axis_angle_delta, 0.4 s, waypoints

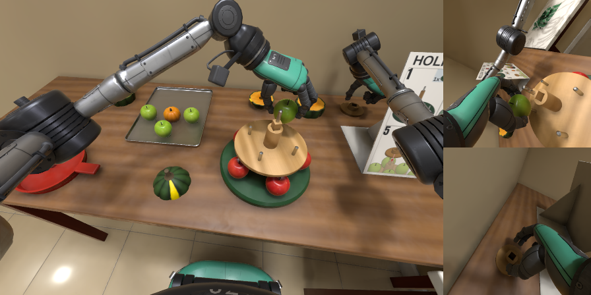R 690 -445 54, 25 -8 -96, -17 -98 4, 50, tips 15 14 125, 23 79 125, 7 79 125, -10 40 66, -21 39 59. L 463 -119 170, 15 -28 -95, 31 92 -22, 46, tips 15 -15 125, 24 -76 125, 6 -77 125, -10 -43 56, -22 -41 51. Base. Head 4 44. Camera 133 6 433, 62 5 -78, 7 -100 -1

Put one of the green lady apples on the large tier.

right position: 0.0 0.0 0.0; gripper: 5.0; index: 0.0 0.0 0.0; ring: 0.0 0.0 -0.1; little: 0.0 0.0 0.0
left position: 0.0 -0.1 -1.0; gripper: 3.2; thumb: 0.0 -1.5 -0.2; index: -0.2 0.7 -0.1; middle: 0.0 0.7 -0.1; ring: 0.0 0.0 0.0; little: 0.0 0.0 0.0
base: 0.0 0.0 0.0
